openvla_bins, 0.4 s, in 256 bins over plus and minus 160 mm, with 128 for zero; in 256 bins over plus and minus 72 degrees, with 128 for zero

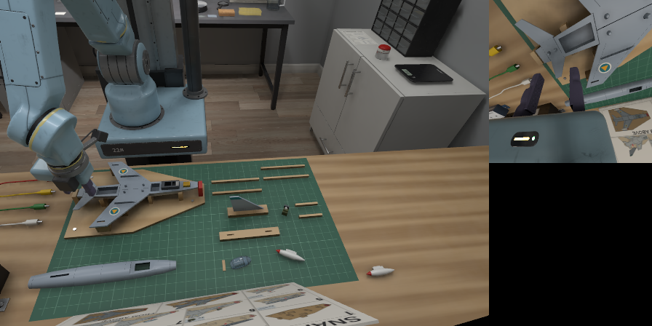R -347 61 628, -4 63 78, 100 9 -2, 43. Base. Camera 583, 6 -71 -70

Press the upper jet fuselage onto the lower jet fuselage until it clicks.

142 160 95 146 166 157 222 128 128 128
